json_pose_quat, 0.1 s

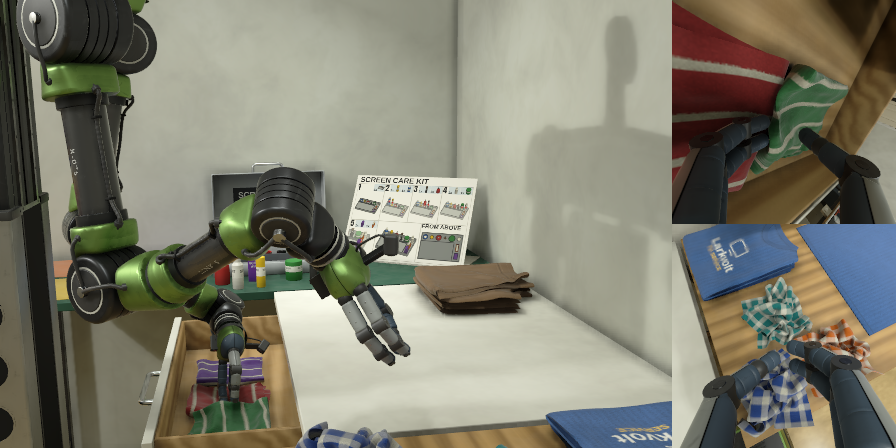R 487 -442 1009, 51 -24 -83, -36 -93 5, 8, tips 0 -13 146, 12 11 147, -12 12 147. L 268 88 733, 0 -63 -78, 20 -76 61, 32, tips 0 25 146, 12 -24 146, -12 -24 147. Base. Camera 292 -1324 1326, 14 98 -17, 99 -14 -2
{"right": {"position": [0.487, -0.442, 1.009], "rotation": [0.077, 0.942, -0.166, 0.282], "gripper": 0.008, "thumb": [0.000, -0.013, 0.146], "index": [0.012, 0.011, 0.147], "middle": [-0.012, 0.012, 0.147]}, "left": {"position": [0.268, 0.088, 0.733], "rotation": [0.331, 0.938, 0.096, -0.036], "gripper": 0.032, "thumb": [0.000, 0.025, 0.146], "index": [0.012, -0.024, 0.146], "middle": [-0.012, -0.024, 0.147]}, "base": [0.000, 0.000, 0.000]}

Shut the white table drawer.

{"right": {"position": [0.488, -0.442, 1.009], "thumb": [0.000, -0.013, 0.145], "index": [0.012, 0.012, 0.147], "middle": [-0.012, 0.012, 0.146]}, "left": {"position": [0.269, 0.093, 0.736], "rotation": [0.332, 0.938, 0.095, -0.038], "gripper": 0.031, "thumb": [0.000, 0.024, 0.145], "middle": [-0.012, -0.024, 0.146]}}
